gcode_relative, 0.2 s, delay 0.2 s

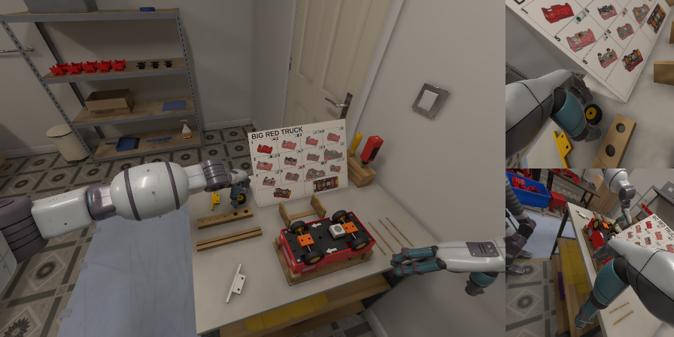R 406 -452 118, 0 0 -100, 34 94 0, 119, tips 18 -19 150, 31 140 150, 6 143 153. L 750 67 30, 3 -3 -100, -95 31 -4, 68, tips 22 -14 153, 34 -102 155, 9 -102 155. Base. Camera 194 2 663, 76 2 -66, 2 -100 0

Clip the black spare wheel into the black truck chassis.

T2 G91 G1 X0.3 Y-0.1 Z-4.0 A0.0 B0.0 C0.0 S67.8
